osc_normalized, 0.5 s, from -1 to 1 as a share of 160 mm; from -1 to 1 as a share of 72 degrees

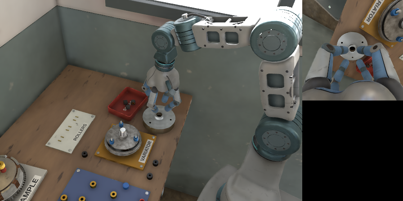R 429 -176 94, 0 0 -100, 100 -3 0, 39, tips 0 -29 157, 29 0 158, 0 29 157, -29 0 158. Camera 130 449 764, 34 -64 -69, -86 -52 5

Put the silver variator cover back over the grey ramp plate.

[-0.005, -0.005, -0.148, 0.000, 0.000, 0.007, 0.51, 0.000, 0.000, 0.000, 0.000, 0.000, 0.000, 0.000, 0.000, 0.000, 0.000, 0.000, 0.000]
